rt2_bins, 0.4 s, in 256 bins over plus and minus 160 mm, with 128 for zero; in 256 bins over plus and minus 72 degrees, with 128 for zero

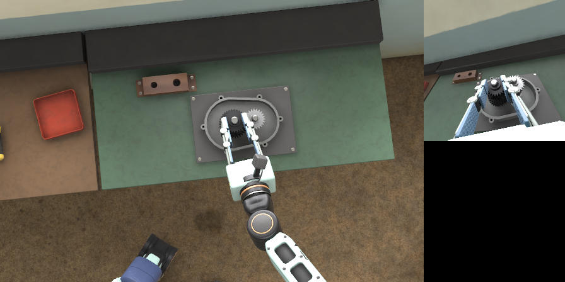R 514 149 110, 56 63 -53, 75 -66 0, 35. Camera 370 102 1427, 6 5 -100, 58 -82 -1

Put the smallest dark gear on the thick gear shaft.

0 117 115 140 128 128 128 190
